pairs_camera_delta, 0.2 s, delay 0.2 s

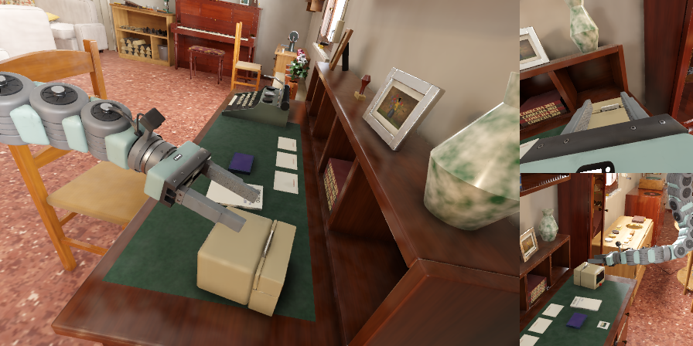R -26 56 402, 87 49 0, -28 51 -82, 62. Camera 435, 15 -82 -55

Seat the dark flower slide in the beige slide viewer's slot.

position x=-25 y=-19 z=-3 rotation rx=+1.6 ry=-3.3 rz=+4.7
